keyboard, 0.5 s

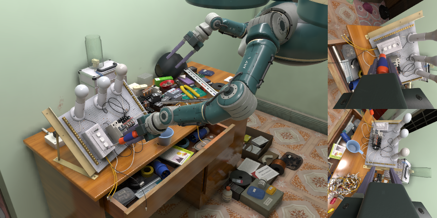R 41 477 1197, -71 69 -15, -69 -63 35, 42. L -124 632 863, -65 65 40, -40 -73 55, 25. Camera 909, 0 51 86, 100 0 0

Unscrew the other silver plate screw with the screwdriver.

L> a1 r1 w2 k41 e42 j24 x25
